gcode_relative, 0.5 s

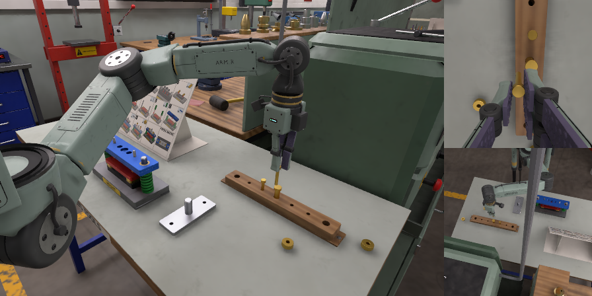R 708 -143 146, 1 0 -100, 100 -1 1, 11. Base. Camera 198 -429 485, 65 60 -47, 68 -73 2

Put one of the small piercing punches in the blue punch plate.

G91 G1 X-51.5 Y104.3 Z18.2 A0.0 B0.0 C0.0 S0.0
